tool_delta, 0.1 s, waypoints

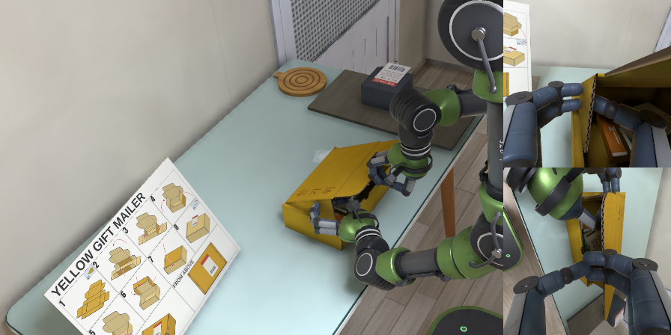R 158 938 993, -47 81 35, -65 -59 48, 0, tips 0 -5 127, 12 4 129, -12 4 129. L 15 999 1004, -70 0 72, 72 -1 70, 5, tips 0 8 125, 12 -13 131, -12 -14 132. Base. Camera 1114, -9 65 76, 99 14 0

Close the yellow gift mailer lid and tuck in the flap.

R500501501500500500500t500499501i500502501m500501501 L500500500500500500518t500511503i500493499m500493498 B500501500
